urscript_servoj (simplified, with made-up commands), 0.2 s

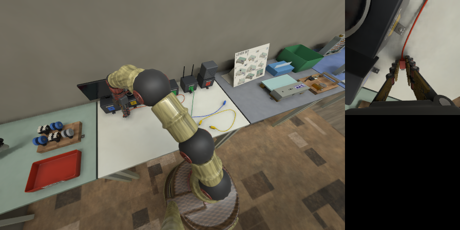R joints -33 36 11 76 10 59 -105, 587 413 32, -11 10 -99, -73 -68 1, 18. Torso joints 68. Base. Camera 47 182 745, 53 -12 -84, -22 -98 1
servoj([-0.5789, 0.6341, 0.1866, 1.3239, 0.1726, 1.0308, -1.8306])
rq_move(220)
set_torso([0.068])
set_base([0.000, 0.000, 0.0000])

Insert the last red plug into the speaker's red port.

servoj([-0.5385, 0.5750, 0.1869, 1.3645, 0.1699, 1.0527, -1.8403])
rq_move(237)
set_base([0.000, 0.000, 0.0002])
